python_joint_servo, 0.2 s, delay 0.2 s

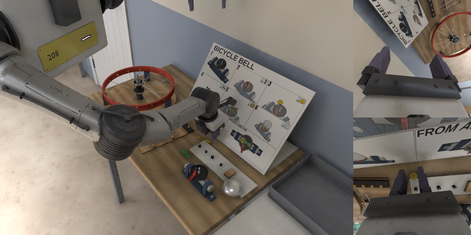R joints 62 -8 -97 68 -119 62 13, 455 199 863, 10 25 -96, 94 -35 1, 27. L joints 159 -13 136 135 49 45 -145, 334 377 1239, 15 -7 -99, -92 -37 -12, 94. Torso joints 432. Base. Camera 695 -477 1539, -38 66 -65, 87 49 -1
right.servo_j([1.078, -0.140, -1.700, 1.192, -2.078, 1.086, 0.221])
right.gripper.move(0.027)
left.servo_j([2.772, -0.222, 2.380, 2.348, 0.854, 0.782, -2.531])
left.gripper.move(0.094)
torso.move(0.432)
base.move(0.000, 0.000, 0.000)

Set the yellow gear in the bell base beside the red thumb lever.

right.servo_j([1.044, -0.145, -1.701, 1.138, -2.066, 1.048, 0.184])
right.gripper.move(0.024)
